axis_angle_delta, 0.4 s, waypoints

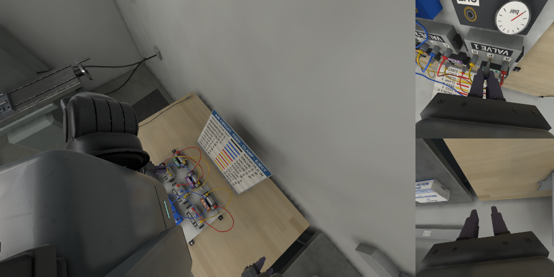R 299 -276 216, 68 1 -73, -18 97 -16, 31. L 3 280 97, 69 -6 -72, -8 98 -16, 12. Base. Head 68 69. Camera 181 52 965, 14 34 -93, 93 -37 0

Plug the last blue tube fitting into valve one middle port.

right position: 0.0 0.0 0.0
left position: 0.0 0.0 -1.3; rotation: -0.63 0.31 -0.71 0.1; gripper: 0.0
base: 0.0 0.0 0.0
head: -0.1 0.0
